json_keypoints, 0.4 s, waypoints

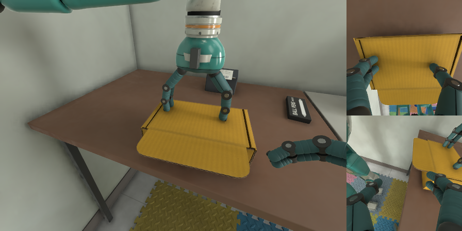R 321 -96 864, 1 84 -55, 96 14 23, 95, tips 0 -56 145, 12 55 147, -12 55 147. L 484 56 873, -1 0 -100, -10 -100 0, 110, tips 0 64 145, 12 -63 146, -12 -64 146. Base. Head 16 34. Camera 193 24 1049, 80 23 -56, 27 -96 0
{"right": {"points": [320.2, -196.7, 929.1, 265.9, -104.4, 850.3, 376.2, -88.1, 876.7], "thumb": [0.0, -56.5, 145.4], "index": [11.5, 55.1, 146.6], "middle": [-11.5, 55.4, 146.6]}, "left": {"points": [484.4, 56.3, 993.5, 477.3, -8.5, 873.4, 490.2, 121.3, 873.5], "thumb": [0.0, 64.0, 145.3], "index": [11.5, -63.3, 146.2], "middle": [-11.5, -63.8, 146.1]}, "base": [0.0, 0.0, 0.000], "head": [0.277, 0.592]}

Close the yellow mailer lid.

{"right": {"points": [340.4, -171.1, 963.0, 280.0, -120.6, 855.7, 364.1, -56.1, 900.4], "thumb": [0.0, -56.6, 145.4], "index": [11.5, 55.5, 146.5], "middle": [-11.5, 55.8, 146.5]}, "left": {"points": [486.2, 57.1, 990.5, 479.3, -6.8, 870.6, 492.0, 120.8, 870.4], "thumb": [0.0, 64.3, 145.0], "index": [11.5, -63.0, 146.5], "middle": [-11.5, -60.9, 147.1]}, "head": [0.276, 0.592]}
